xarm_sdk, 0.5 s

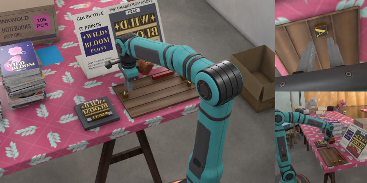R 549 92 65, 0 1 -100, 100 2 0, 24. Camera -857 647 1378, 69 -29 -66, -40 -92 -1
arm.set_servo_cartesian([549.0, 91.8, 64.9, -180.0, -0.5, 91.1])
arm.set_gripper_position(187)

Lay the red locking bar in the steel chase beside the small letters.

arm.set_servo_cartesian([599.3, -35.7, 60.0, -180.2, 0.0, 91.1])
